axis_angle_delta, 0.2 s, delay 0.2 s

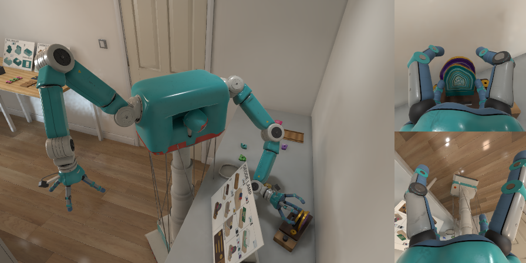R 201 -527 329, 0 2 -100, -86 50 1, 126, tips 0 -73 123, 96 0 109, 0 72 123, -95 0 110. L 572 291 129, 96 28 7, 19 -78 59, 90, tips 0 45 123, 46 0 124, 0 -58 123, -54 0 123. Base. Camera 971 -476 1058, -71 42 -57, 50 87 2

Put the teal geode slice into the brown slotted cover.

right position: 0.0 0.0 0.0; thumb: 0.0 0.0 0.0; index: 0.1 0.0 0.0; middle: 0.0 0.1 0.0; ring: -0.2 0.0 -0.2
left position: 0.5 0.1 -0.1; rotation: 0.72 -0.64 -0.26 0.2; gripper: 7.5; thumb: 0.0 0.1 0.0; index: 0.0 0.0 0.0; middle: 0.0 4.9 -1.0; ring: 4.6 0.0 -1.1
base: 0.0 0.0 0.0
